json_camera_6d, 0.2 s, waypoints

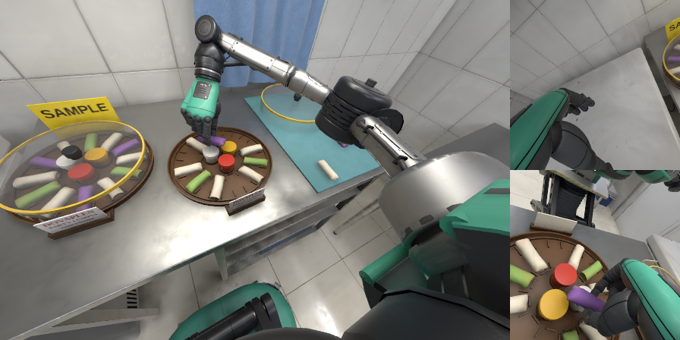R -119 -87 457, -11 63 77, -19 75 -64, 9, tips 15 31 124, 15 65 125, 7 45 63, -10 43 55, -22 42 51. L -541 81 -26, -11 62 77, 70 60 -38, 96, tips 15 12 123, 21 -106 124, 4 -106 125, -13 -107 122, -28 -104 102. Base. Head -26 38. Camera 387, 11 -62 -77
{"right": {"position": [-0.119, -0.087, 0.457], "rotation": [0.976, 0.214, -0.040, -0.190, 0.747, -0.637], "gripper": 0.009, "thumb": [0.015, 0.031, 0.124], "index": [0.015, 0.065, 0.125], "middle": [0.007, 0.045, 0.063], "ring": [-0.010, 0.043, 0.055], "little": [-0.022, 0.042, 0.051]}, "left": {"position": [-0.541, 0.081, -0.026], "rotation": [0.704, -0.502, 0.502, 0.702, 0.601, -0.383], "gripper": 0.096, "thumb": [0.015, 0.012, 0.123], "index": [0.021, -0.106, 0.124], "middle": [0.004, -0.106, 0.125], "ring": [-0.013, -0.107, 0.122], "little": [-0.028, -0.104, 0.102]}, "base": [0.000, 0.000, 0.000], "head": [-0.454, 0.672]}

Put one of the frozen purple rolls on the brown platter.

{"right": {"position": [-0.166, -0.078, 0.450], "rotation": [0.988, 0.153, 0.023, -0.105, 0.768, -0.632], "gripper": 0.000, "thumb": [0.016, 0.045, 0.120], "index": [0.017, 0.051, 0.121], "middle": [0.007, 0.045, 0.062], "ring": [-0.011, 0.044, 0.055], "little": [-0.021, 0.041, 0.051]}, "left": {"position": [-0.541, 0.081, -0.026], "rotation": [0.704, -0.502, 0.501, 0.701, 0.601, -0.383], "gripper": 0.096, "thumb": [0.015, 0.012, 0.123], "index": [0.021, -0.106, 0.124], "middle": [0.004, -0.106, 0.125], "ring": [-0.013, -0.107, 0.122], "little": [-0.028, -0.104, 0.102]}, "base": [0.000, 0.000, 0.000], "head": [-0.454, 0.671]}
